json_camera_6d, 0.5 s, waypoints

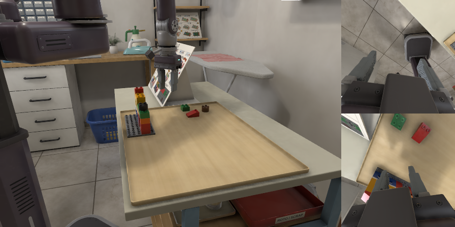R -10 -104 893, 1 93 36, 83 20 -52, 46. L -410 -363 1073, 2 93 36, 68 26 -69, 94. Base. Camera 362, -2 -93 -37
{"right": {"position": [-0.010, -0.104, 0.893], "rotation": [0.559, -0.305, 0.771, 0.829, 0.198, -0.523], "gripper": 0.046}, "left": {"position": [-0.410, -0.363, 1.073], "rotation": [0.733, -0.258, 0.630, 0.680, 0.256, -0.687], "gripper": 0.094}, "base": [0.000, 0.000, 0.000]}

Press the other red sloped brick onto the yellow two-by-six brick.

{"right": {"position": [0.080, -0.045, 0.920], "rotation": [0.918, -0.158, 0.365, 0.397, 0.331, -0.856], "gripper": 0.046}, "left": {"position": [-0.409, -0.362, 1.072], "rotation": [0.733, -0.257, 0.630, 0.681, 0.257, -0.686], "gripper": 0.094}, "base": [0.000, 0.000, 0.000]}
